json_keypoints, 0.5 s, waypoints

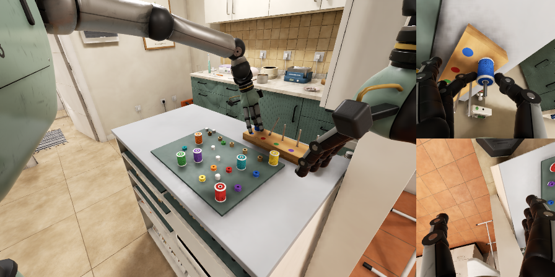R 446 -190 244, 0 0 -100, 0 100 0, 126, tips 0 -75 145, 23 74 147, 0 74 147, -23 74 147. L 719 327 77, 25 -25 -93, 71 70 0, 27, tips 0 23 145, 23 -78 145, 0 -21 146, -23 -77 146. Base. Camera 211 -253 422, 36 79 -49, 90 -44 -5
{"right": {"points": [446.4, -190.1, 364.5, 446.2, -263.2, 244.5, 446.2, -117.1, 244.5], "thumb": [0.0, -75.3, 145.1], "index": [23.0, 73.6, 146.7], "middle": [0.0, 73.6, 146.7], "ring": [-23.0, 73.6, 146.7]}, "left": {"points": [689.3, 357.5, 189.5, 735.8, 343.7, 77.3, 702.7, 310.8, 77.3], "thumb": [0.0, 23.1, 144.6], "index": [23.0, -77.6, 145.0], "middle": [0.0, -21.3, 145.9], "ring": [-23.0, -77.3, 145.5]}, "base": [0.0, 0.0, 0.000]}

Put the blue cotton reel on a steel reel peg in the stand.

{"right": {"points": [446.1, -190.2, 364.6, 445.9, -263.2, 244.6, 446.0, -117.1, 244.6]}, "left": {"points": [689.3, 356.9, 187.1, 738.0, 345.1, 75.0, 701.0, 308.3, 74.9], "thumb": [0.0, 26.4, 144.6], "index": [23.0, -78.4, 145.0], "middle": [0.0, -25.0, 146.2], "ring": [-23.0, -77.2, 145.6]}, "base": [0.0, 0.1, 0.000]}
